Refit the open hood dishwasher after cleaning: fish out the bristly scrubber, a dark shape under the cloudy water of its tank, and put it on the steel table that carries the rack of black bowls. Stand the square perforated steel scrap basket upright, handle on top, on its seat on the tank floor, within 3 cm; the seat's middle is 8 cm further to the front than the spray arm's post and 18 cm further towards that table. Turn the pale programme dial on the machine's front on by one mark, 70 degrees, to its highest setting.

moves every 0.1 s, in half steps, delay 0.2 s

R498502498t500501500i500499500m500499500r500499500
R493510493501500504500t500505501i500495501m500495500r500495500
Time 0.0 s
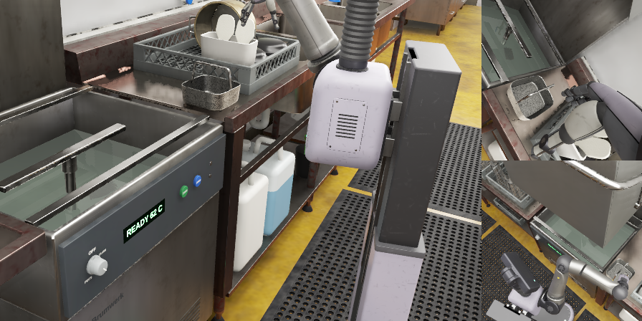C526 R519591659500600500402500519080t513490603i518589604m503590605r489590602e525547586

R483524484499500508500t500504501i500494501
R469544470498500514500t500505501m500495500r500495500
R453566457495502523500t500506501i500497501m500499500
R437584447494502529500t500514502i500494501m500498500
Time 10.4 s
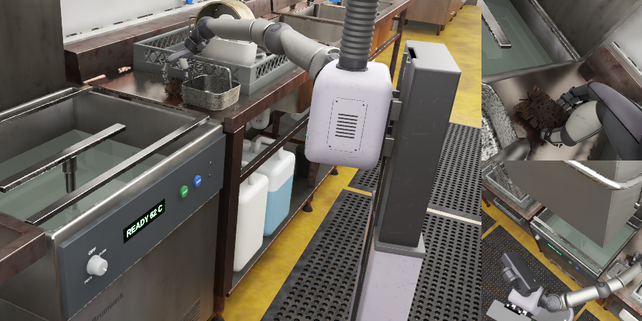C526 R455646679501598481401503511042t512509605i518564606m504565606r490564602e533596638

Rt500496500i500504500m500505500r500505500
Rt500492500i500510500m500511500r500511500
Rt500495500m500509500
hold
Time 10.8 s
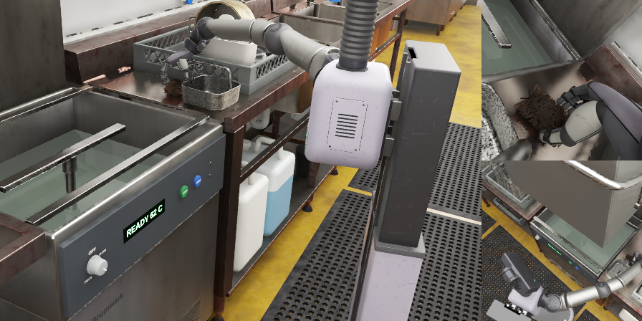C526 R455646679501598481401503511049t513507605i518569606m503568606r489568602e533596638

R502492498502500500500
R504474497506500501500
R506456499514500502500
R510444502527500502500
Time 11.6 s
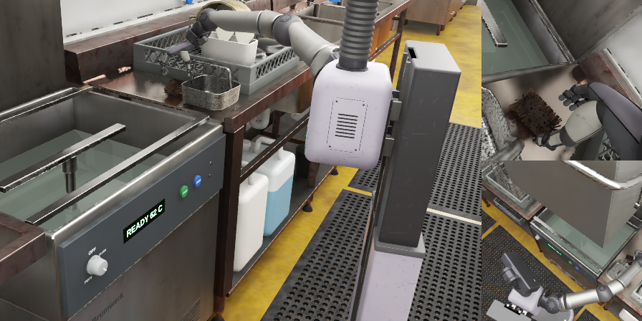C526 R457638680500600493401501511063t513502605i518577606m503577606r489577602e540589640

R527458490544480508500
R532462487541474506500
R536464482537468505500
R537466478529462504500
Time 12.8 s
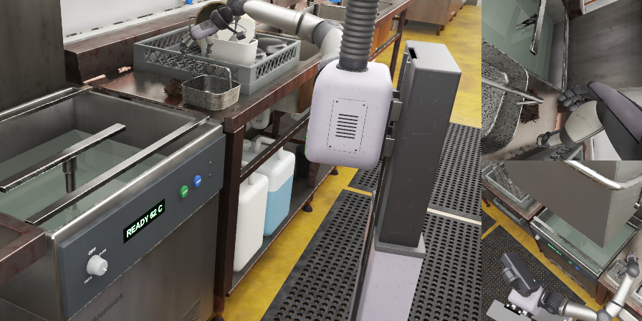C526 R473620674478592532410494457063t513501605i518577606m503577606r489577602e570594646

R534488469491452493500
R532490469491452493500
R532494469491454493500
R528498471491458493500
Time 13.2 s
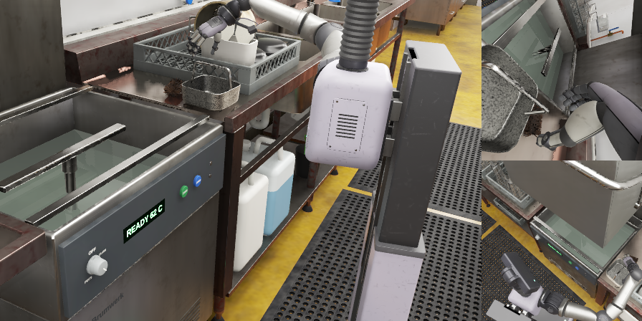C526 R479617669473594523426494433063t513501605i518577606m503577606r489577602e571595646

R525504476493464495500
R521508481493470495500
R518512483495476495500
R514516488495482497500
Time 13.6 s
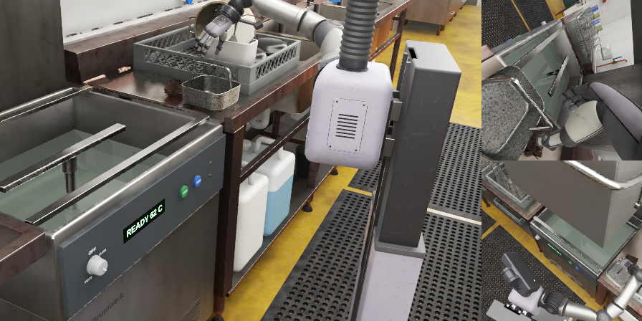C526 R484616664472595511444493418063t513501605i518577606m503577606r489577602e569593646

R511516490498488498500
hold
R501508496
hold
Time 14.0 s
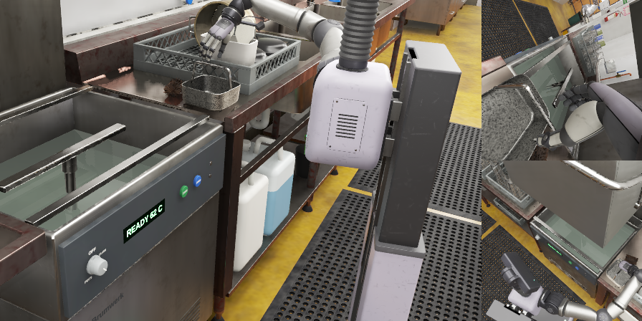C526 R486618662473596505454492412063t513501605i518577606m503577606r489577602e569593646

hold
hold
hold
hold
R495518497t500506500i500494500m500493500r500493500
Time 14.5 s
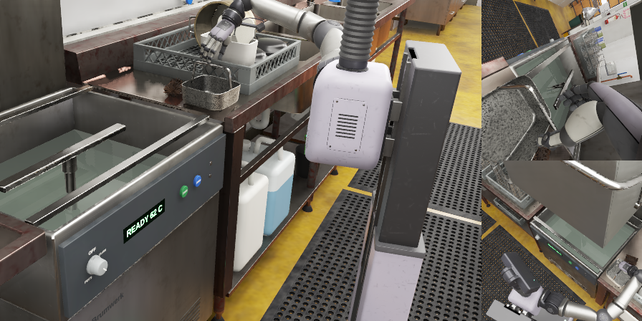C526 R487619662473596505455492411063t513501605i518577606m503577606r489577602e569594646

R493534495t500511500i500489500m500488500r500488500
R493542495t500511500i500489500m500488500r500488500
R495536497t500510500i500489500m500487500r500488500
R497524496t500510500i500488500m500487500r500488500
Rt500509500i500488500m500494500r500494500
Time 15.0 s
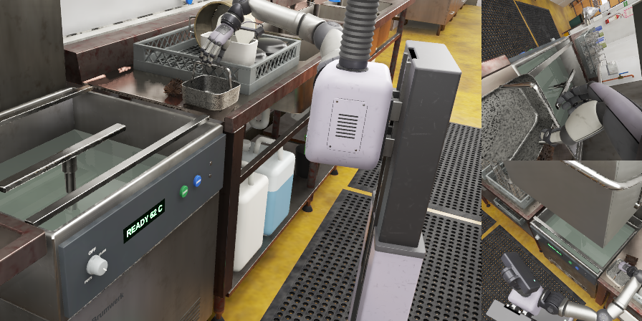C526 R486623662473596505455492411044t513510605i518568606m503567606r489567602e569595646

Rt500510500i500493500m500494500r501494500
R498502498t500502499i500497499m500497499
Rt500507498i500494498m500494498r500497500
Rt500501499i500498499m500498499
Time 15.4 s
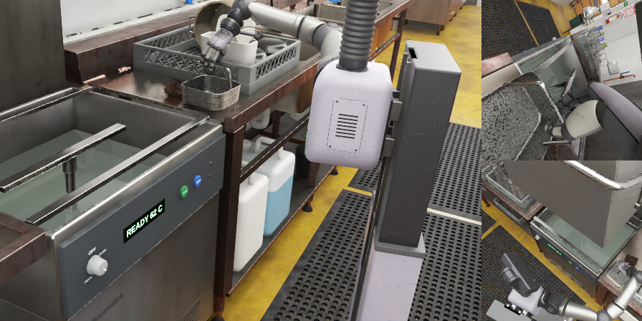C526 R486626661473596505455492411022t513521605i518555606m503556606r489557602e570596646

Rt500506499i500496500m500498500r500494500
R498504498t500502501i500498501m500496501
Rr500494500
Rt500502501i500496500m500495500r500494500
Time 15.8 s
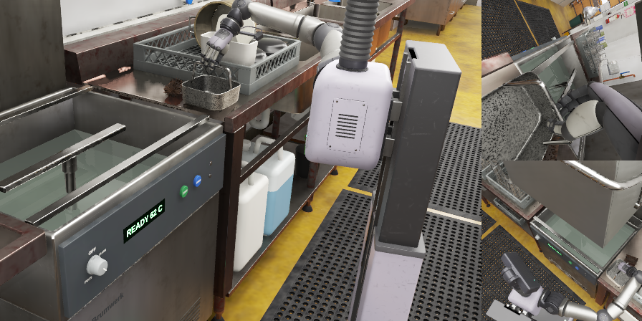C526 R486626661473596505455492411013t513525604i518551605m503552605r489553603e569596646

Rt500504500i500495500m500494500r500494500
Rt500505500i500495500m500494500
Rt500505500i500495500r500500499
Rt500503499i500498499m500499499r500498499
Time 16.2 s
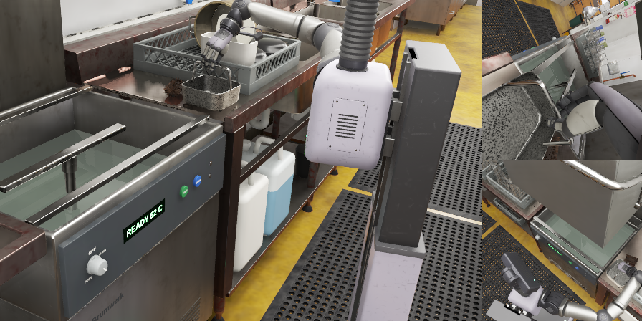C526 R486626661473596505455492411005t513529605i518547605m503546605r489545603e569595646

Rt501509497i500496498m501498499
Rt501514494i499494496m501496497r501497499
Rt501515494i499494497r501497498
Rt501514494i499492497m500495497r501497499
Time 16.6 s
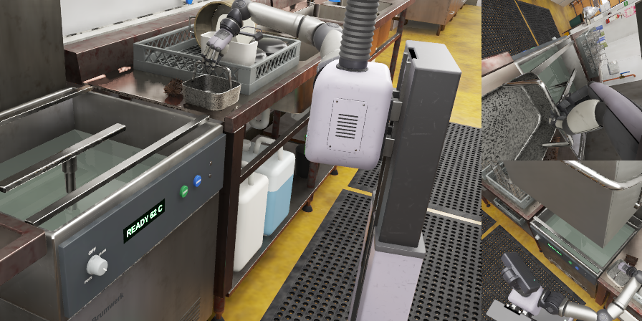C526 R486626662473596505455492411000t513532604i518543605m503543605r489544603e569595646

Rm500496498
Rt500512495r500499500
Ri500491496
Rm500497499r500499499
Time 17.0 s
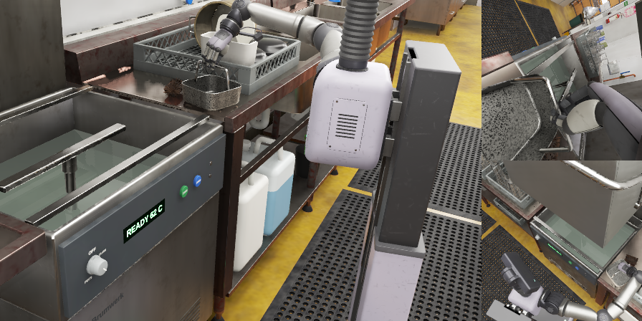C526 R486626662473596505455492411000t514534603i517543605m504542604r490542602e569596646

R499498496
hold
hold
hold
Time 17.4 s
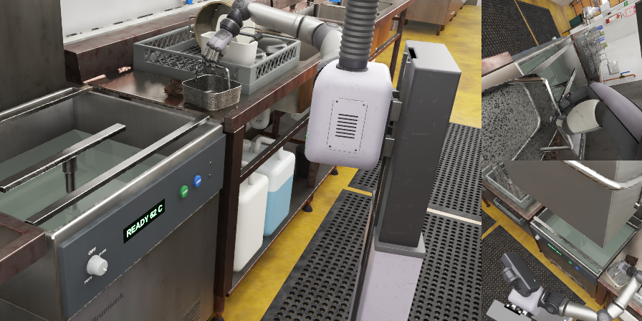C526 R486626662473596505455492411000t514534603i518542604m503541604r490542602e569596646

R495484495
R489464492e484484500
R471442482500498498500
R451428469
